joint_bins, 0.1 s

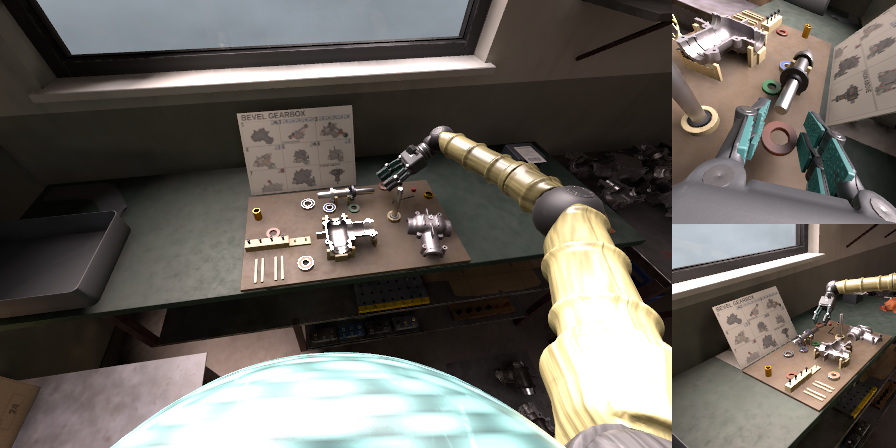R joints 75 35 93 51 140 83 -99, 909 -213 89, -23 79 -57, 96 27 -2, 47. Torso joints 714. Base. Head -2 49. Camera 130 -4 740, 66 -2 -75, -3 -100 0

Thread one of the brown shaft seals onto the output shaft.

140 129 120 142 115 122 147 79 128 128 128 128 128 128
